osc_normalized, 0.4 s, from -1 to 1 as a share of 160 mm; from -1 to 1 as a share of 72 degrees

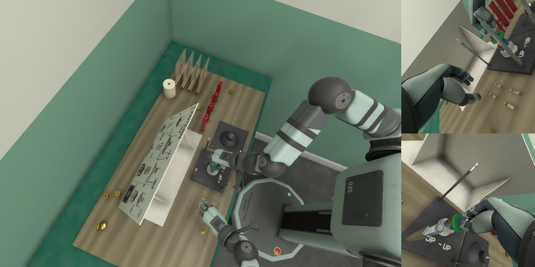R 516 1 114, 1 2 -100, 99 -17 1, 1, tips 13 31 105, 20 43 106, 6 45 105, -8 35 48. L 486 172 110, 28 -13 -95, -86 41 -31, 30, tips 12 -18 105, 20 -60 106, 6 -60 106, -8 -34 55. Base. Camera 562 222 880, 7 -38 -92, -92 -37 8

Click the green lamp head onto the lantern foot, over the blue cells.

[-0.001, 0.002, -0.018, 0.000, 0.000, 0.000, 1.00, 0.000, 0.000, 0.000, 0.000, 0.000, 0.000, 0.000, 0.000, 0.000, 0.000, 0.000, 0.000, 0.000, 0.000, 0.000, 0.000, 0.000, 0.000, 0.27, 0.000, 0.000, 0.000, 0.000, 0.000, 0.000, 0.000, 0.000, 0.000, 0.000, 0.000, 0.000, 0.000, 0.000, 0.000]
